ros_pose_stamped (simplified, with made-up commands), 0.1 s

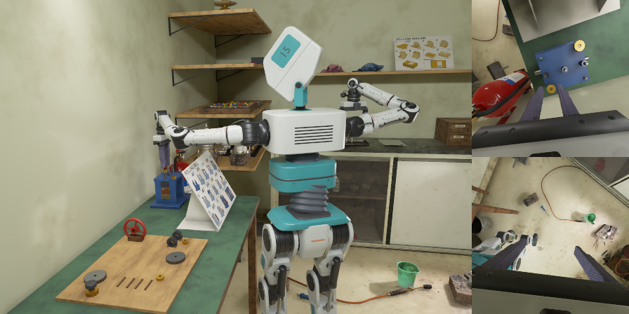R 300 -400 339, 0 0 -100, 0 -100 0, 128. L 485 588 196, 0 0 -100, -84 54 0, 36. Base. Camera -1288 603 659, 95 -22 -24, -23 -97 -2
right_pose: {position: {x: 0.2998, y: -0.4003, z: 0.3391}, orientation: {x: -1.000, y: 0.000, z: 0.000, w: 0.001}}
right_gripper: {position: 0.1280}
left_pose: {position: {x: 0.4848, y: 0.5884, z: 0.1962}, orientation: {x: -0.479, y: 0.878, z: 0.001, w: 0.000}}
left_gripper: {position: 0.0363}
base: {forward: 0.0000, left: 0.0000, turn_left: 0.000}

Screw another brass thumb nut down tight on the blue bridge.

right_pose: {position: {x: 0.2997, y: -0.4002, z: 0.3392}, orientation: {x: -1.000, y: 0.000, z: 0.000, w: 0.001}}
left_pose: {position: {x: 0.4734, y: 0.5548, z: 0.2242}, orientation: {x: -0.480, y: 0.878, z: 0.001, w: 0.000}}
